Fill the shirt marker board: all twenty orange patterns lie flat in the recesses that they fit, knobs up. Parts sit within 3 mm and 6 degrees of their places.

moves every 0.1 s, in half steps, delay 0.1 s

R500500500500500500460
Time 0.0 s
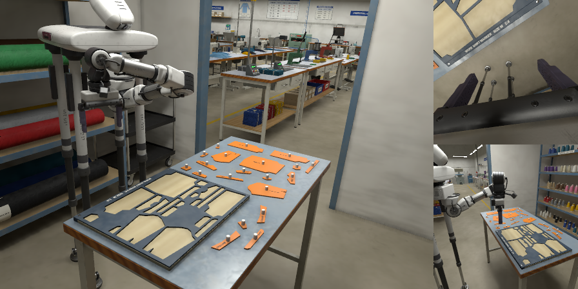C521 R406593520501600499422500438110e469563579

R508504507500498500460
R521512517500492500460
R546524534500484500500e531492565
R574538557500474500460e544492603
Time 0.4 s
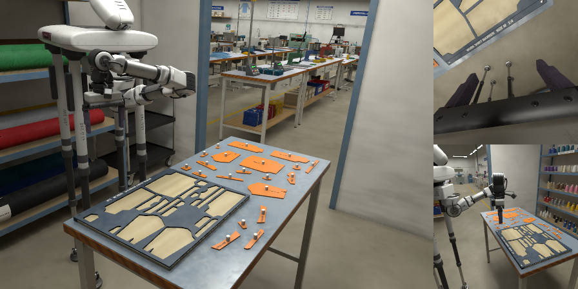C521 R411596523501600499426500433091e472563586

R589548572500468500460e552514621
R595552575501464502460
R598554577501464502471
R596554577500466500500
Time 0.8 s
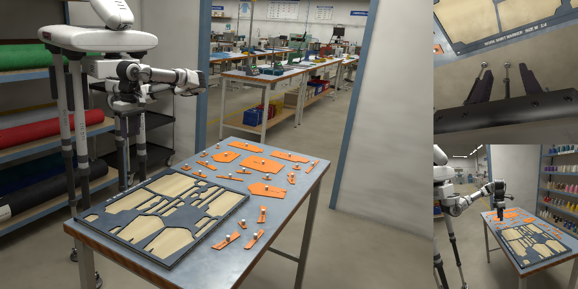C521 R432608540500600499446500416034e482569613

R596552577500466500500e507514637
R598552576502464499500e492498638
R598552576502464499500
R598554576500464500500
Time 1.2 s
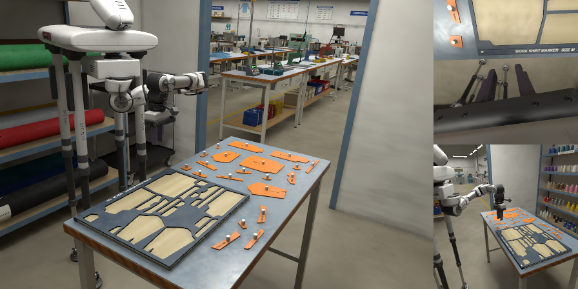C521 R453619557500600500470500405034e482573642

R598554576500464500500
R598554576502466499500
R598554576502466499500
R598554576500464500500
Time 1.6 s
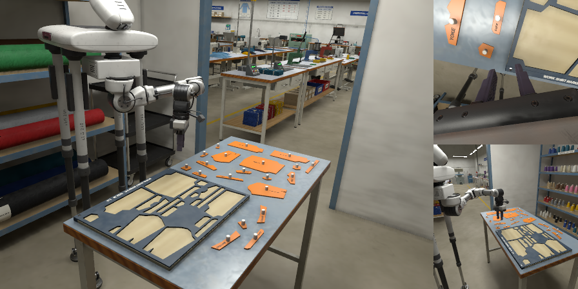C521 R475631574500600500496500400034e476582664

R597552575500464500500
R594548572502466499500
R576540558502474499500
R550530539501482497500
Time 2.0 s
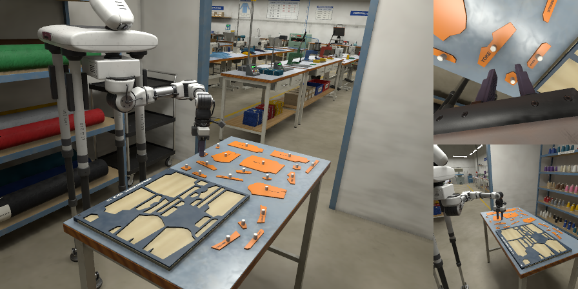C521 R494642589499600500521500402034e469588676

R527518521501490497500
hold
hold
hold
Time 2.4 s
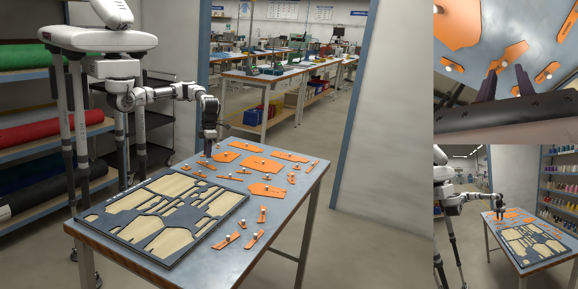C521 R497644592500600500525500403034e468589677

hold
R501528502
R502556504
R501552502
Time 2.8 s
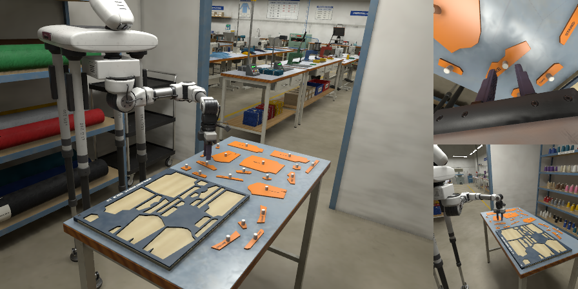C521 R498650592500600500525500403034e468592677

R500532500
R500516500
hold
hold
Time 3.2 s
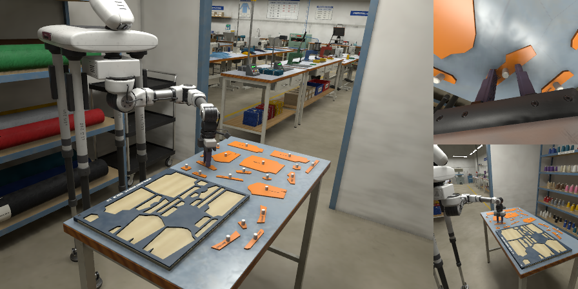C521 R498654592500600500525500403034e468594677

R500500500500500500466
hold
hold
hold
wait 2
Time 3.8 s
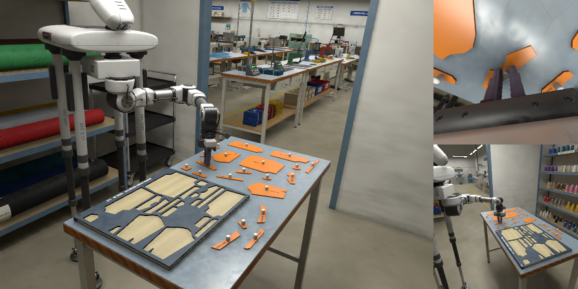C521 R498655592500600500525500403011e468594677

hold
hold
R500470500
R499442498
R493438485499506498500
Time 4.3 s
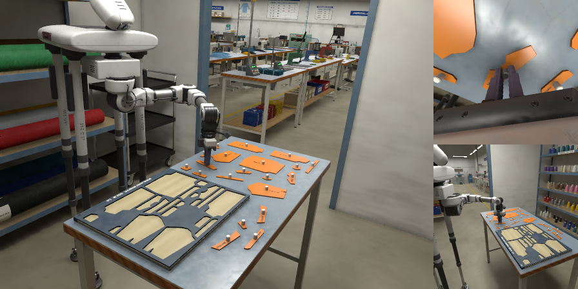C521 R498650592500600500525500403010e468591677

R483448468502514499500
R465464437501526502500
R450476408500538500500
R443488394500546500500
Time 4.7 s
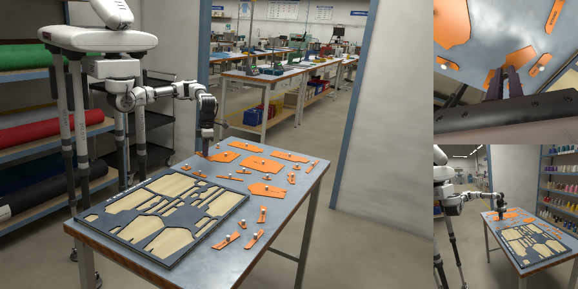C521 R492640582500600500511500401010e474586667

R442494390500548500500
R440498391498546501500
R440500391498546501500
R440502391500548500500e528508387
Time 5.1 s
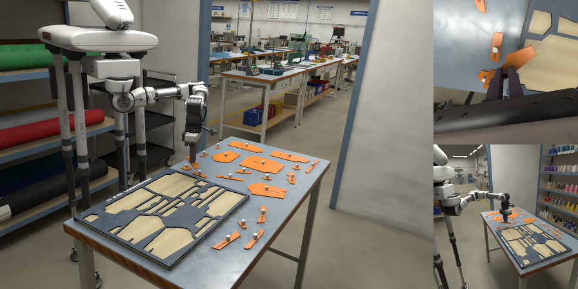C521 R479639558501600500475500403010e483585645

R439502389500548500500
R439500389498546501500
R440500391498546501500
R440500391498546501500
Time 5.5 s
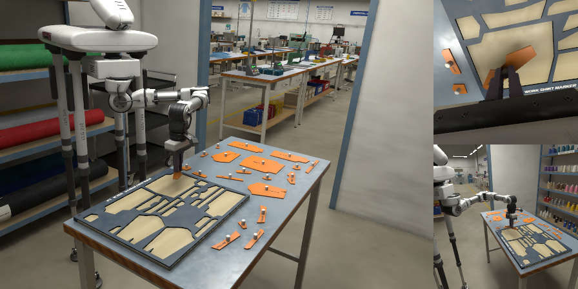C521 R466639533500600501443501418010e486586618

R440502391498546501500
R443502392498546501500
R447502401499544498500
R460502426499532498500
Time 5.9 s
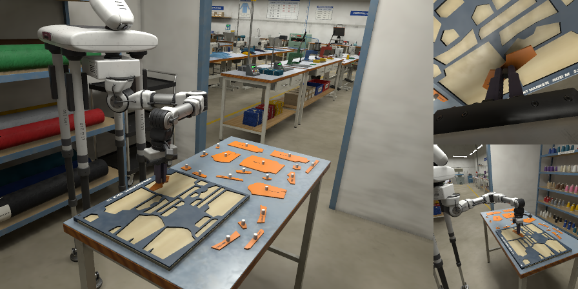C521 R453639510499600501418500443010e481586592

R478502455498518501500
R491500480498508501500
hold
hold
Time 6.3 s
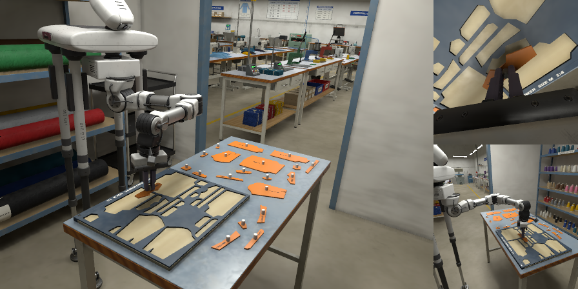C521 R448639501500600500411500454010e478586586

hold
hold
R503516497
R505532496
R503542497
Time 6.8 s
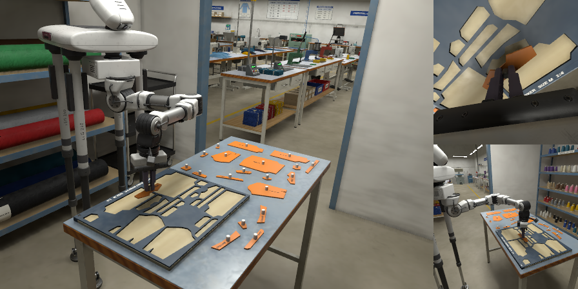C521 R449642501500600500411500454010e478588586

R500540500
R500528500
R500516500
R500508500
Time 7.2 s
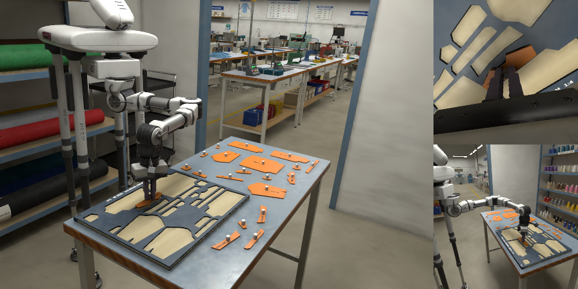C521 R449649500500600500411500454010e478591586

hold
hold
R500470500
R503444497
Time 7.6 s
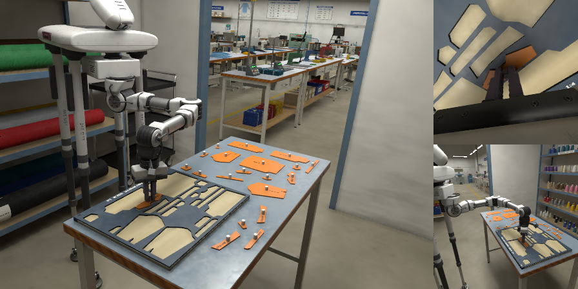C521 R449649500500600500411500454010e478590586

R519450478
R534470458
R543488450
R540496451
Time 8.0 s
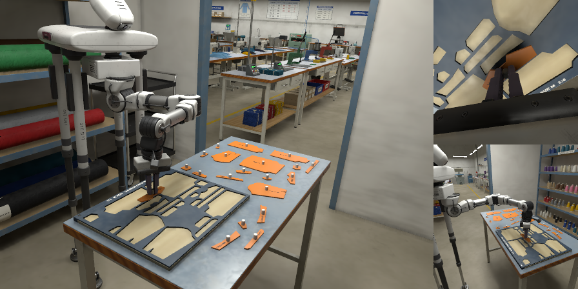C521 R454640494499600500411500454010e475586581

R524498470
hold
R502500499
hold
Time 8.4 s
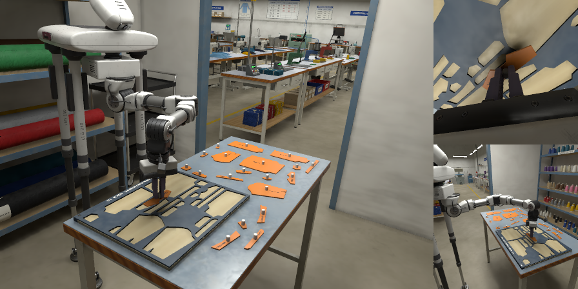C521 R458639489500600500411500454010e474586578

R497500503
R481502522
R466504542
R459514551
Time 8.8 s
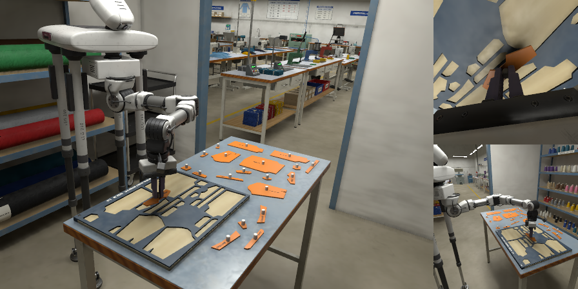C521 R456640492500600500411500454010e476586582

R460528549e517518532
R474538529e508526514
R490540511
R498530501
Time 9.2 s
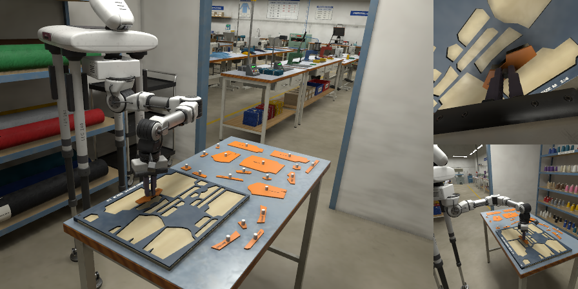C521 R449646500500600500411500454010e478590586

R500518500
hold
hold
hold
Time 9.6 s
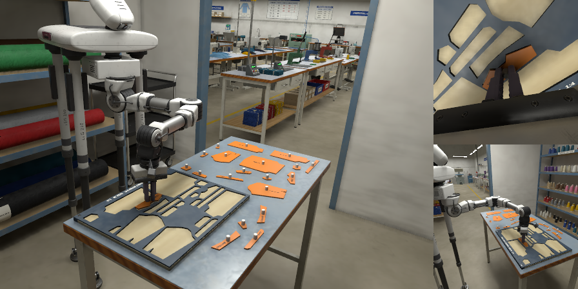C521 R449649500500600500411500454010e478591586

R500500500502502499500
R502504499
R502508499
R500512500
hold
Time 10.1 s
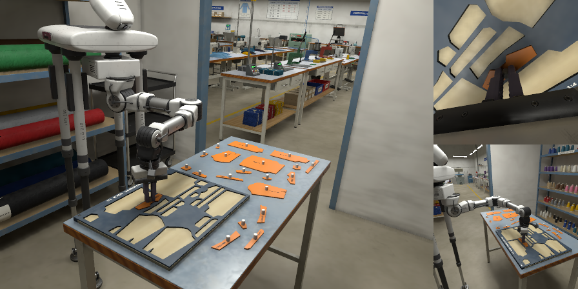C521 R449651500500600501411501455010e478592585

R500504500
R500502500500500500500
hold
R500502500500500500523
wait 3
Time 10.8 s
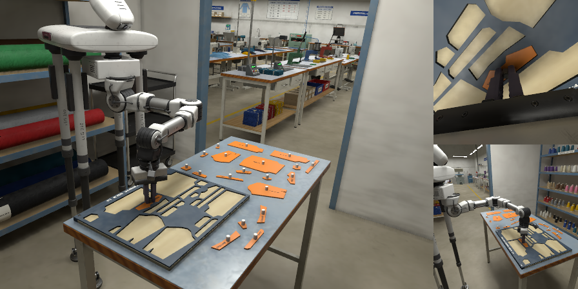C521 R449651500500600500411501455012e478592586

hold
hold
hold
hold
R500476500
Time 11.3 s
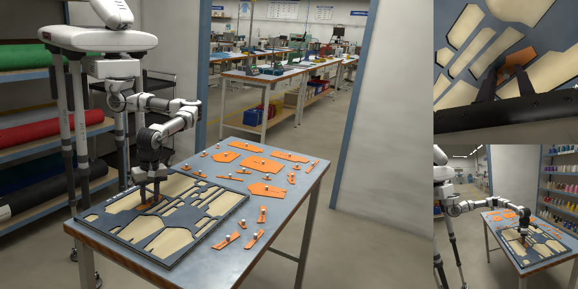C521 R449651500500600500411500455033e478592586

R503452501
R514452511500496500500
R529468526500490500500
R557482549500480500500
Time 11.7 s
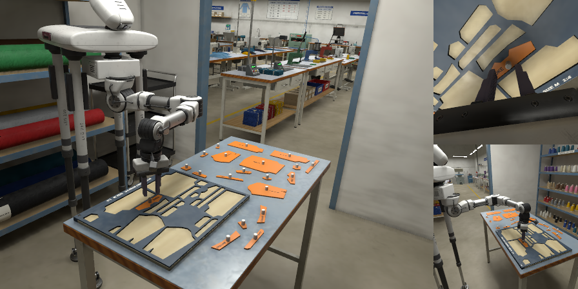C521 R452643503500600500413500452033e479588589

R582488570500472500500
R594492583500468500500
R598496585500466500500
R599500585501466502500
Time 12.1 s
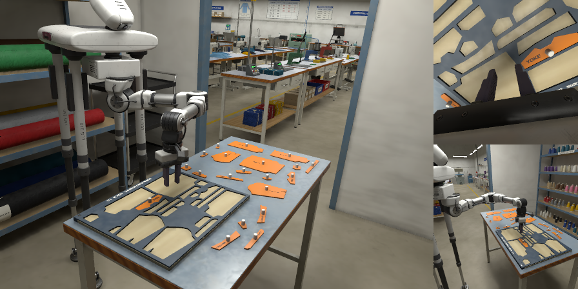C521 R472641520500600500426500433033e485586609

R600500586501468502500e509508593
R599500587502466499500
R599502587502466499500
R600502585500466500500
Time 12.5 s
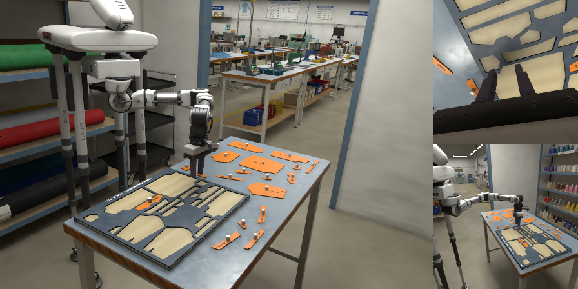C521 R493641539500600500446500416033e486587629

R600500585500466500500
R600500586502468499500
R600500586502468499500
R598502585499466498500
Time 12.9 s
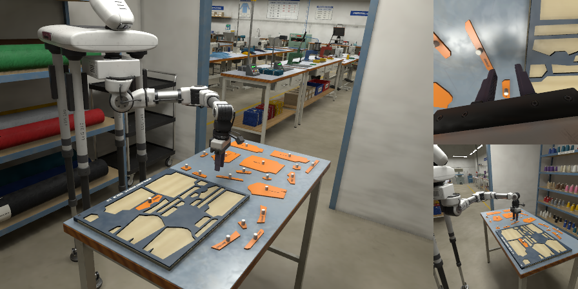C521 R515641558499600500468500405033e484587642

R598502585499466498500
R600502586502466499500
R600500586502466499500
R599502587502466499500
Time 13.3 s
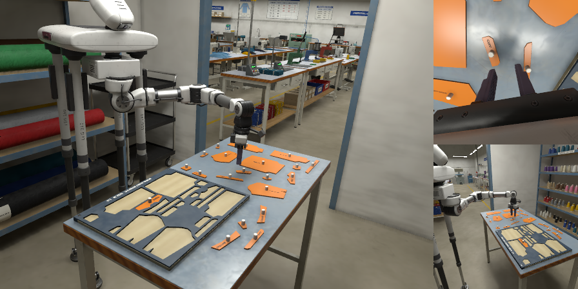C521 R537641577500600500494500400033e482587649

R599504587502468499500
R597508584502468499500
R590510578499470498500
R567514556499478498500
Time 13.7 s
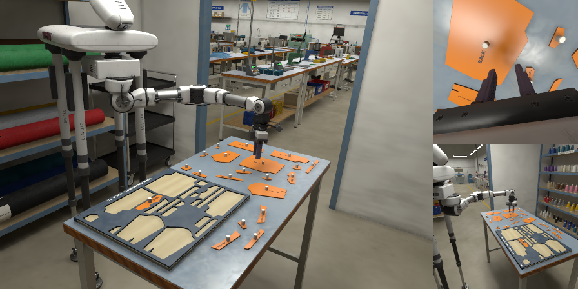C521 R560642597499600499520500402033e483588646

R542514534501486497500
R519510513
R506504504502498499500
hold
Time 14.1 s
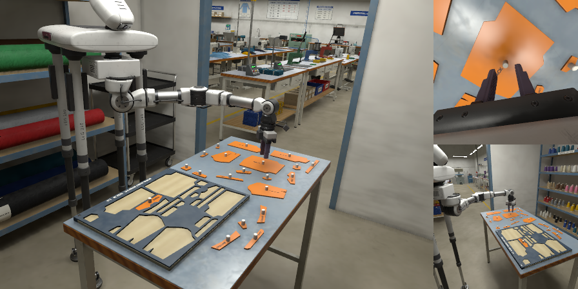C521 R563644600500600500524500403033e484589643

hold
hold
hold
R500524500499500498500
R500548500
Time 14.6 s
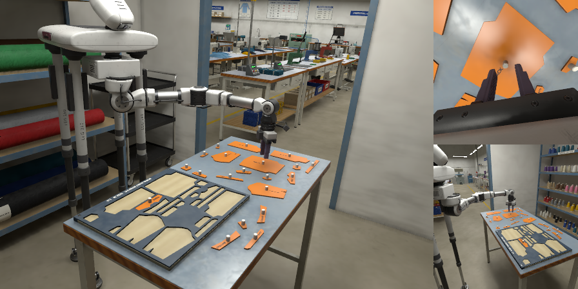C521 R563644600500600500525500403033e484590644

R501548502
R500532500
R500516500
hold
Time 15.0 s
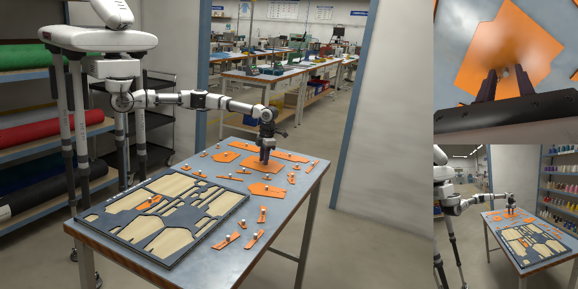C521 R563653600501600500525500403033e484594644

hold
R498500501500500500466
hold
hold
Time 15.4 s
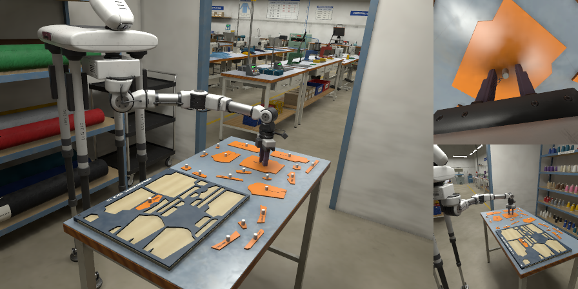C521 R563654600501600500525500403033e484594644

hold
hold
hold
hold
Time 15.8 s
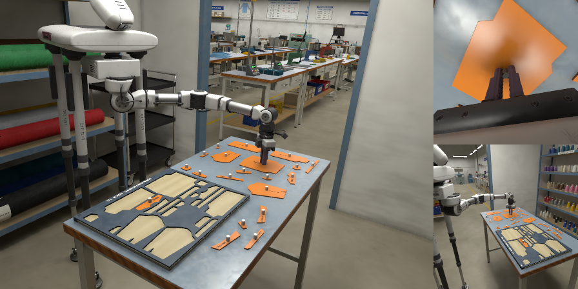C521 R563654600501600500525500403011e484594644

hold
R502470499
R499442498500498500500
R487436491500494500500
R469448481500486500500
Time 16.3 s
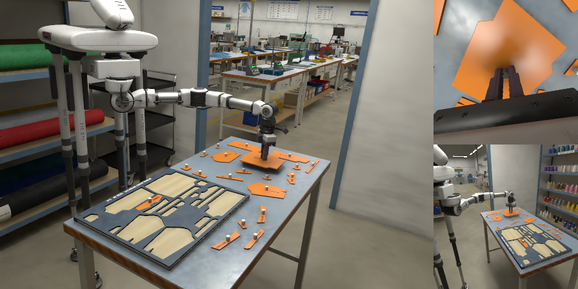C521 R562644599501600500527500404011e484589645

R441464461500472500500e488486536
R414476445500460500500e488494541
R399486436499454503500
R395492433499452503500
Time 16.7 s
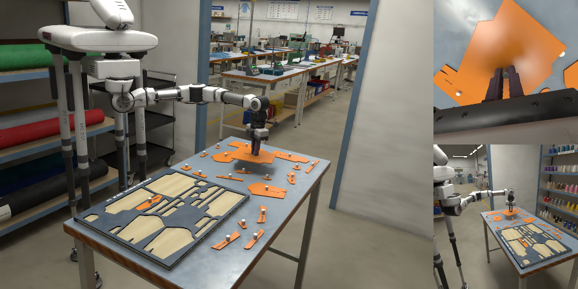C521 R545639589501600500552500414011e481587653

R395496433499452503500
R394496431499452503500
R393498432501452502500
R393498432501452502500
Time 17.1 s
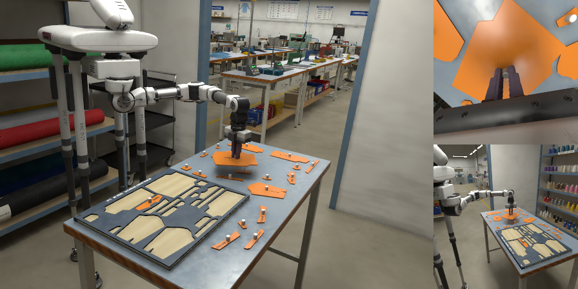C521 R522639574501600501579500438011e480585654

R395498433501452502500
R394498431499452503500
R394498431498452501500
R394498431500452500500
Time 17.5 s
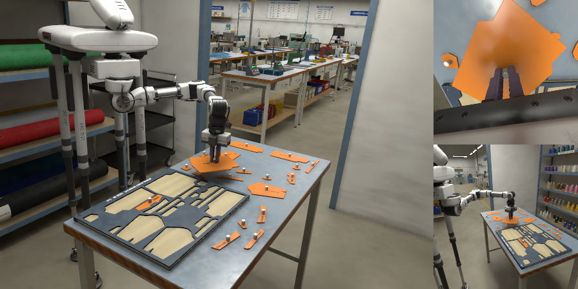C521 R497639558500600500597500475011e482582648

R395502433501452502500e513494441
R393504434501452502500e513500437
R396506435501452502500e511496432
R405510440501456502500
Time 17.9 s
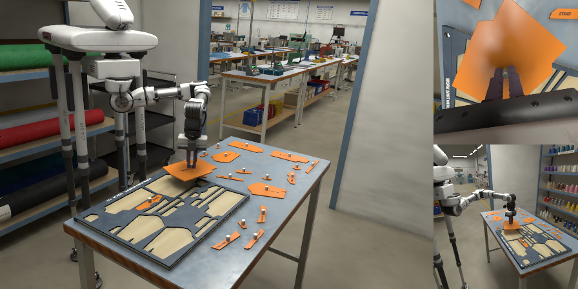C521 R476640545500600501600500506011e485581635

R429518455500466500500
R457524473500480500500
R480532489498490501500
R494538496
